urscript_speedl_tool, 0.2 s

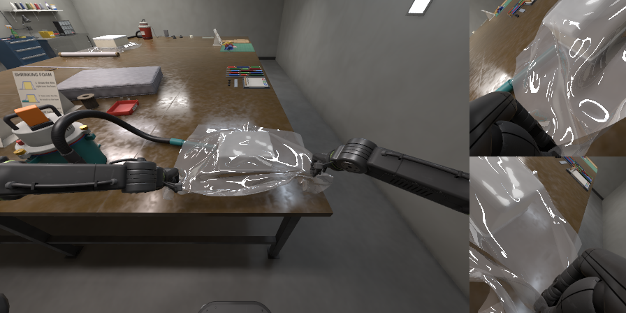R 293 442 385, 0 100 0, 1 0 100, 0, tips 12 32 106, 16 43 106, 4 42 107, -11 38 102, -23 40 92. L -205 456 326, -1 100 0, -1 0 -100, 0, tips 13 -31 106, 14 -41 105, 4 -40 106, -11 -38 102, -23 -40 92. Base. Head 0 43. Camera 569, 0 68 73, 100 0 0

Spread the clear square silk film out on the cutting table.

speedl(in_tool([0.000, 0.014, 0.125, 0.00, 0.00, 0.00]), a=5) # right
rq_move(255) # right
set_thumb([0.000, 0.000, 0.000]) # right
set_index([0.000, 0.000, 0.000]) # right
set_middle([0.000, 0.000, 0.000]) # right
set_ring([0.000, 0.000, 0.000]) # right
set_little([0.000, 0.000, 0.000]) # right
speedl(in_tool([0.001, -0.013, 0.106, 0.00, 0.00, 0.00]), a=5) # left
rq_move(255) # left
set_thumb([0.000, 0.000, 0.000]) # left
set_index([0.000, 0.000, 0.000]) # left
set_middle([0.000, 0.000, 0.000]) # left
set_ring([0.000, 0.000, 0.000]) # left
set_little([0.000, 0.000, 0.000]) # left
set_base([0.000, 0.000, 0.00])
set_head([0.00, 0.00])
